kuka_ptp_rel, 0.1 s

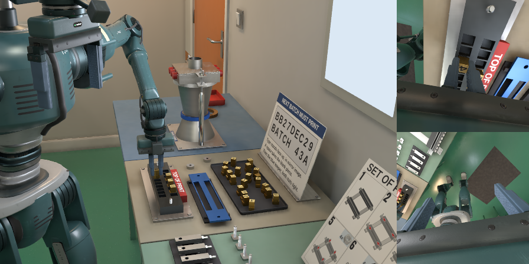R joints 151 41 -119 102 -45 97 -128, 370 -192 520, 0 0 -100, 0 -100 0, 110. L joints 80 109 -135 134 -133 51 169, 144 398 57, 0 0 -100, 77 64 0, 15. Torso joints 489. Base. Camera 887 -752 749, -42 82 -38, 89 46 0

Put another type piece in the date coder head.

L: PTP_REL {A1 0.05, A2 -0.47, A3 -0.59, A4 -0.36, A5 -0.47, A6 -0.47, A7 0.53}
L: GRIP(0.0)
